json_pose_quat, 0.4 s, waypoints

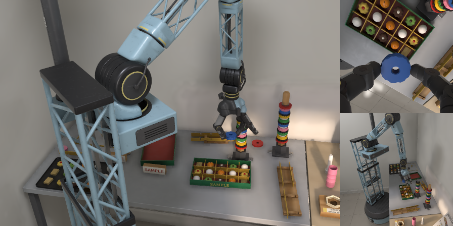R 555 62 1022, 0 0 -100, 97 -23 1, 44, tips 0 -36 176, 30 94 177, 0 31 178, -30 102 174. Base. Camera -409 -1048 2009, 44 74 -51, 84 -54 -6
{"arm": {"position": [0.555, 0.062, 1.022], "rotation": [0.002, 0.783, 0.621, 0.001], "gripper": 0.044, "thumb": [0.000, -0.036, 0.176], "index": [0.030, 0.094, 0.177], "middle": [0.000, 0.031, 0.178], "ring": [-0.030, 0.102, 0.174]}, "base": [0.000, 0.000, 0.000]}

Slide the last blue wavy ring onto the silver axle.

{"arm": {"position": [0.682, 0.134, 1.098], "rotation": [0.001, 0.681, 0.732, 0.000], "gripper": 0.029, "thumb": [0.000, -0.028, 0.174], "middle": [0.000, 0.019, 0.175], "ring": [-0.030, 0.108, 0.170]}}
